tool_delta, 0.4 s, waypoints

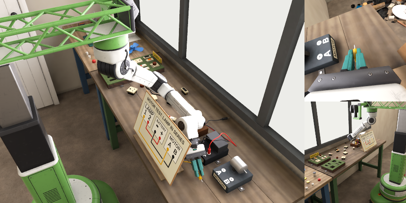R 176 1012 708, 20 65 -73, -96 0 -26, 12. Base. Camera 1060, -2 64 77, 100 3 0

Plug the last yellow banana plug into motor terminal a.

R534502468463468489488 B500500500
